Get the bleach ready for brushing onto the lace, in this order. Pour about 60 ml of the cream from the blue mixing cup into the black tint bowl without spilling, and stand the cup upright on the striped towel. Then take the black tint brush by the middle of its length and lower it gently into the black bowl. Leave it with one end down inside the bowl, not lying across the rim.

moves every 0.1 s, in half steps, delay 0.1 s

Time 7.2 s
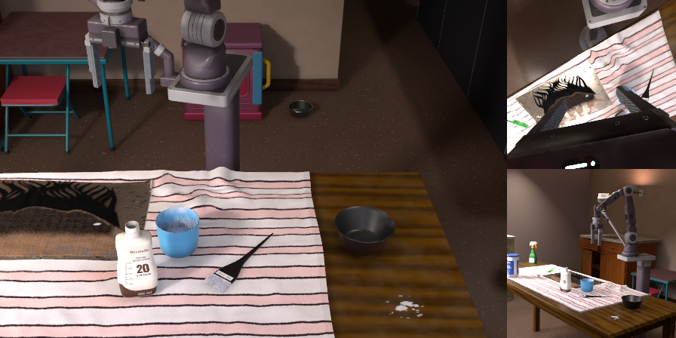C533 R431660574500600500597500475110e465561614

hold
R502506496503504499500
R504514491507510499500
R510526482512518497500
R514538473518526494500
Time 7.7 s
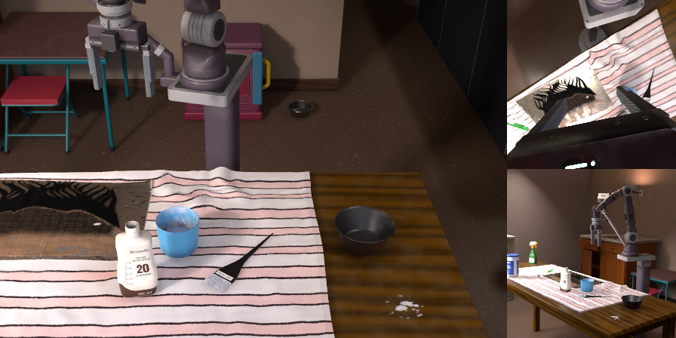C533 R431662573501600503596500471110e464561612

R516548468521532492500
R518550464522534490500
R519550467520534489500
R519548465519534486500
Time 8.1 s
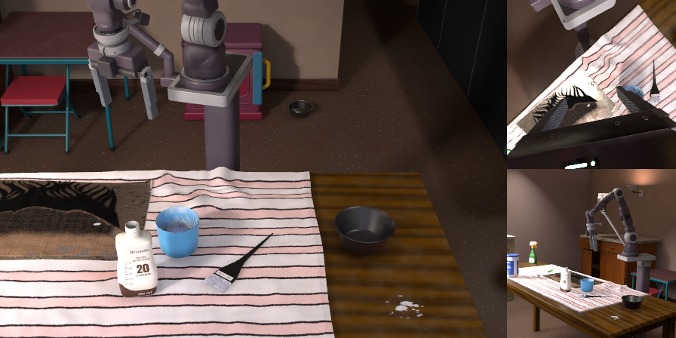C533 R434671566508598516587501452110e459566597

R519550465517534486500
R520548463517534486500
R520548463515534485500
R519548460516534483500
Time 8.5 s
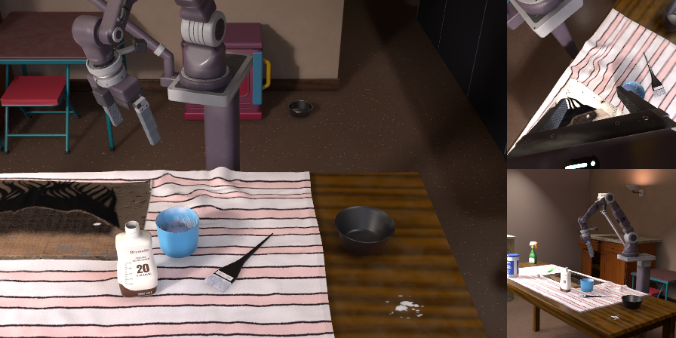C533 R438681559522594525574501433110e452575581

R519548460515534480500
R521548461515534480500
R521548461512534481500
R522546459510534481500
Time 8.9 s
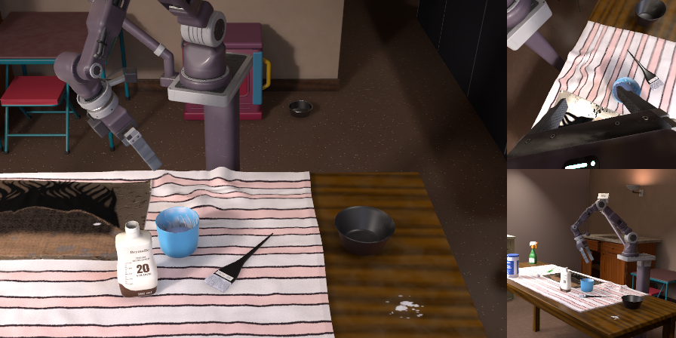C533 R442690552540587528557501418110e444587569

R520546458509534478500
R521546457509534478500
R521548457508534477500
R521548457505536478500
